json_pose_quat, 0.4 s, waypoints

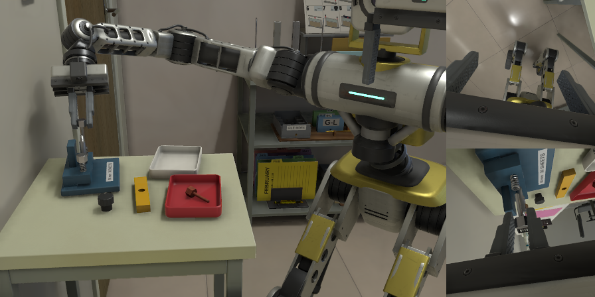R 492 -425 108, 45 56 -70, -78 62 0, 18. L 369 164 263, 0 0 -100, 0 -100 0, 110. Base. Camera 997 357 418, -71 -59 -38, -64 77 0
{"right": {"position": [0.492, -0.425, 0.108], "rotation": [0.351, -0.399, 0.830, 0.168], "gripper": 0.018}, "left": {"position": [0.369, 0.164, 0.263], "rotation": [0.001, 1.000, 0.000, 0.000], "gripper": 0.110}, "base": [0.000, 0.000, 0.000]}

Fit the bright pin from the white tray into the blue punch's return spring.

{"right": {"position": [0.491, -0.425, 0.099], "rotation": [0.366, -0.396, 0.823, 0.177], "gripper": 0.013}}
